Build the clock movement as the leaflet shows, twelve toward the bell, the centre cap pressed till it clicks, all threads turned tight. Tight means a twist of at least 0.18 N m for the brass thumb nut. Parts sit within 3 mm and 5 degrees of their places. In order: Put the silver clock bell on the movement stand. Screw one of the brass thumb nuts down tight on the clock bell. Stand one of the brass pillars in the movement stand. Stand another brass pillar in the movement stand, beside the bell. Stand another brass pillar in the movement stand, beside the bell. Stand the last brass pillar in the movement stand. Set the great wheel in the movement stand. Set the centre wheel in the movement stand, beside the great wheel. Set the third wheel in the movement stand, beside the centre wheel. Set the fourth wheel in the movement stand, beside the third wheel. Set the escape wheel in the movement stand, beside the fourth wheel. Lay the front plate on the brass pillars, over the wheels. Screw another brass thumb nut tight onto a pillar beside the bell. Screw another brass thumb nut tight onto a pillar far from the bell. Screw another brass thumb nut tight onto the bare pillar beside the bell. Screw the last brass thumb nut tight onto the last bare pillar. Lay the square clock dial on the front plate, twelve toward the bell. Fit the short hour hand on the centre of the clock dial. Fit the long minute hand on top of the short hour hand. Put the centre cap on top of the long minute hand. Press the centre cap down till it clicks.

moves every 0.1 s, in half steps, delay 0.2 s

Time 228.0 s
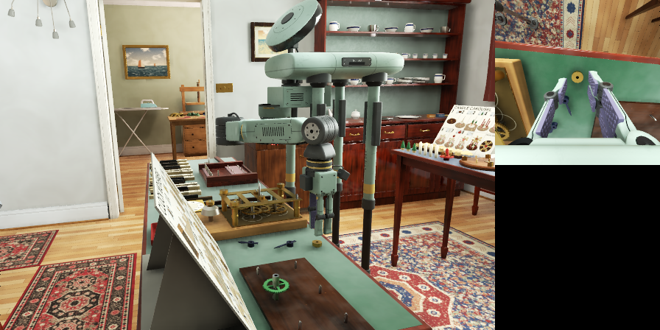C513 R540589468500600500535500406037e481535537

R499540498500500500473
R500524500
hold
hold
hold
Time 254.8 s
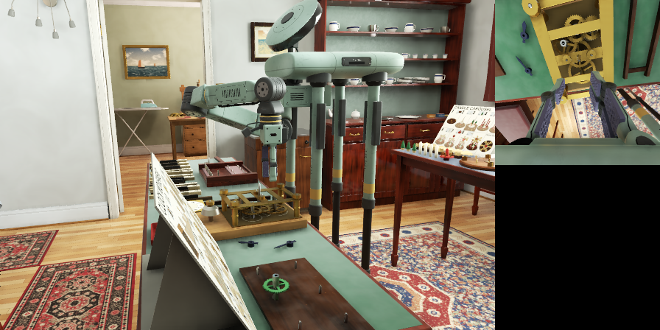C513 R506562513501600500472500596052e443517582

R371502557501410502540e466504618
R371502557501410502540e477502614
R372502556501410502537e485506607
R374510555501410502500e494502602
R378520553501412502500e497508593
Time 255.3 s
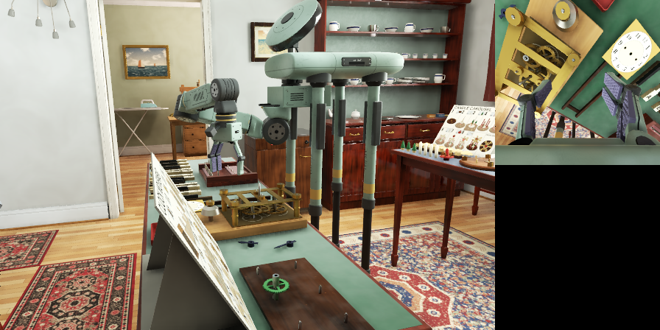C513 R472563528500600500411500546096e435520611

R395540547501424502500e502504578
R415562537501440502500e500520558
R444578524501460502500
R467584515500476500500
R484576508500488500500
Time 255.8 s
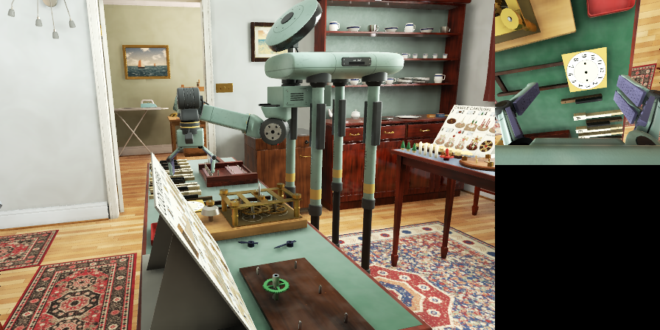C513 R445573540500600500402500482120e434525629

R495556503499496503500
R500530500
R500510500
R500500500500500500500
hold
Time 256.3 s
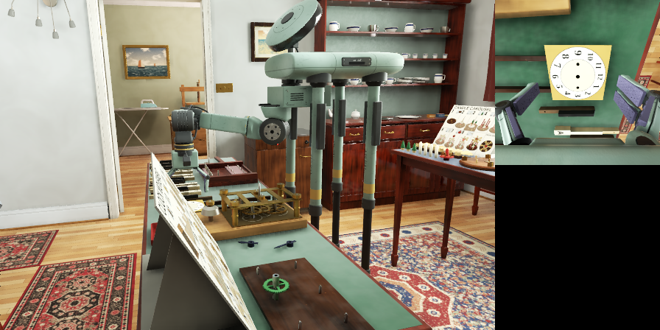C513 R442587541499600500403499474120e433532631

R502502499501500497500
R499516498503500489500
R496534498505500481500
R493542497507500480500
R496542498506500483500
R499536498501500490500
